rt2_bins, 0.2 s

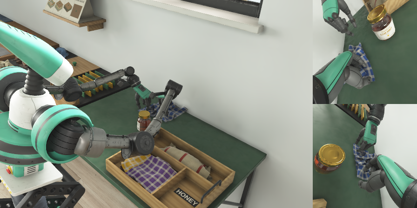R 674 -109 89, 10 -4 -99, 40 91 0, 20, tips 15 23 124, 15 71 126, 6 44 75, -10 40 66, -21 39 60. L 681 57 25, 4 1 -100, -21 98 0, 20, tips 15 -22 124, 15 -72 125, 6 -44 74, -10 -41 66, -22 -39 59. Base. Camera -263 -935 888, 62 59 -52, 70 -71 5

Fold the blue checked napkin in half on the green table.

0 128 128 128 128 128 128 201 128 128 128 128 128 128 128 128 128 128 128 128 128 128 128 130 126 124 128 126 128 201 128 128 128 128 128 128 128 128 128 128 128 128 128 128 128 128 128 128
